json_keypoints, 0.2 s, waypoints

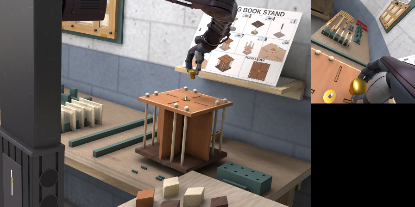R 499 -95 356, -4 5 -100, 20 98 4, 30, tips 13 16 105, 20 59 105, 5 59 105, -9 36 47, -18 35 43. Base. Camera -729 -1256 696, 65 71 -27, 75 -66 6
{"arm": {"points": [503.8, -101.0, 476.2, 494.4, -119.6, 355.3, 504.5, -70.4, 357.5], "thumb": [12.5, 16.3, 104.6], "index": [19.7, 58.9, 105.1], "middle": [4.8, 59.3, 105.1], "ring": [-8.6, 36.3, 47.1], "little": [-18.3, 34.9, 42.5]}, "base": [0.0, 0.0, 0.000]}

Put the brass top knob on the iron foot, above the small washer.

{"arm": {"points": [493.8, -100.6, 465.8, 489.7, -111.9, 345.1, 490.6, -76.4, 347.0], "thumb": [14.2, 35.4, 100.3], "index": [19.2, 49.6, 103.3], "middle": [5.4, 50.2, 102.1], "ring": [-8.7, 36.5, 47.0], "little": [-18.0, 34.9, 42.5]}, "base": [-0.2, -0.1, 0.000]}
